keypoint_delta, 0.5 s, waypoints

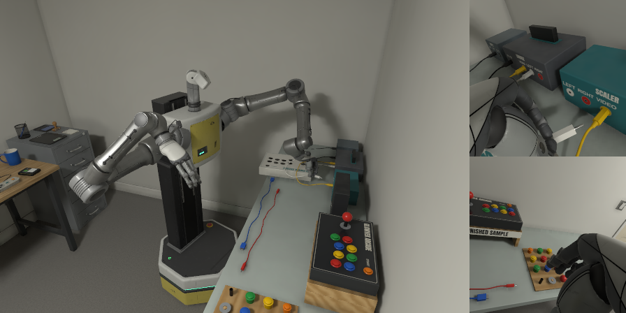R -175 571 933, 25 97 3, 55 -12 -82, 104, tips 9 -10 133, 25 112 135, 7 113 135, -11 113 131. L 420 840 1360, 24 94 -25, -70 -1 -71, 0, tips 18 -43 123, 19 -60 124, 7 -47 71, -11 -45 62. Base. Camera 904, -1 47 88, 100 1 0

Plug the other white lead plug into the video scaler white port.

R500500500500500500500500500t500500500 L529502526516502517511502532t500495498i501505498m500500500r500500501 B500500500
